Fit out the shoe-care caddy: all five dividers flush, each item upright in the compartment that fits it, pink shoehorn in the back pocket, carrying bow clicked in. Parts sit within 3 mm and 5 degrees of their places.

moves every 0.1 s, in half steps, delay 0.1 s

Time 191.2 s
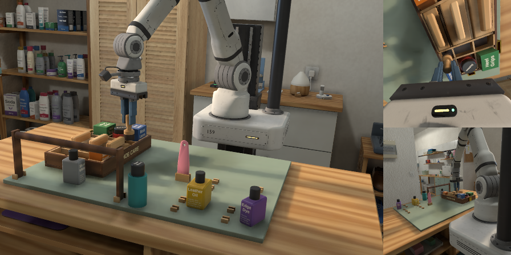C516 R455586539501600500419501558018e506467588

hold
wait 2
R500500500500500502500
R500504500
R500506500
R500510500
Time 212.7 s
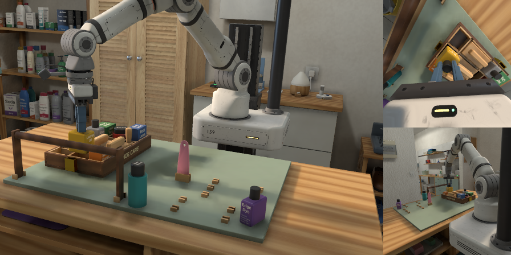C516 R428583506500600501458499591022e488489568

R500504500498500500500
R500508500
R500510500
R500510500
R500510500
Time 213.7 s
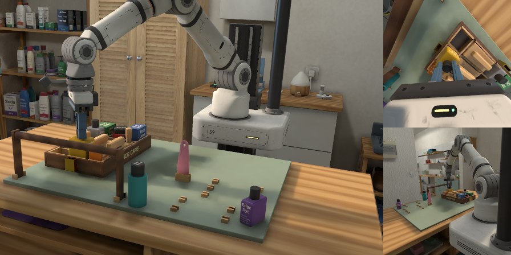C516 R428588506500600500458500591022e487490567

R502512500
R500510500
R500510502
R500510502
R500512500
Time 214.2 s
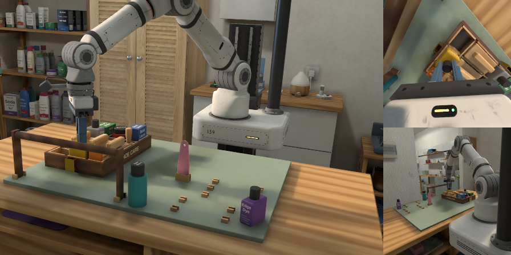C516 R428592506500600500458500591022e486491566

R500510500
R500508500
hold
hold
hold
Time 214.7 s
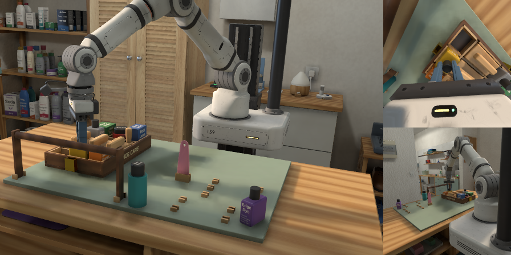C516 R428594506500600500458500591022e486492566

R500500500500500500512
hold
hold
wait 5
R500474500
R504450498
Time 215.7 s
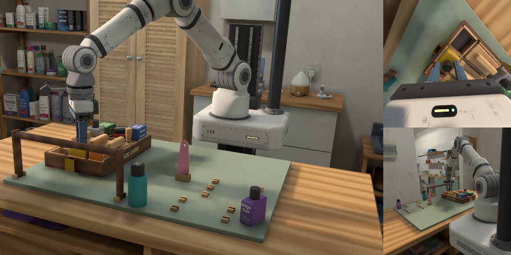C516 R428594506500600500458500591034e486492566

R525432486500498500500
R552438471500494500500
R580460455500492500500
R597482445500490500508
R607496438500488500500
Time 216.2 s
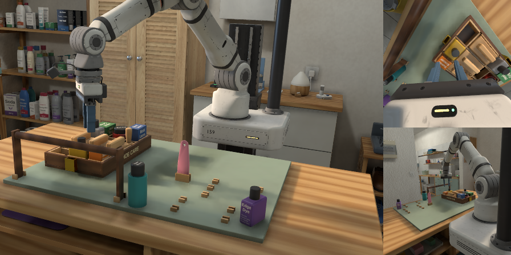C516 R437581501500600500455500589034e493486566

R609500438500488500500
R609502438500488498500
R607502438500488498500
R607502438500488498500
R609504438500490500500
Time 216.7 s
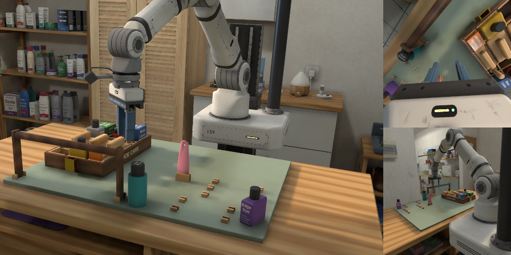C516 R464581485500600500446500584042e506484560

R609504438500490500500
R607506438500488500500
R607506438500488498500
R607508440500488498500
R609508438500488500500
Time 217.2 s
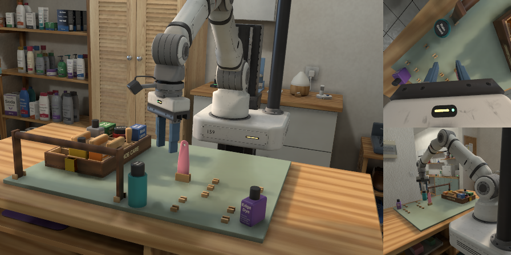C516 R492582470500600501438499579042e518487551

R609508438500488500500
R607508438498490500500
R607510438498490498500
R607512440500488498500
R603514441500488500500
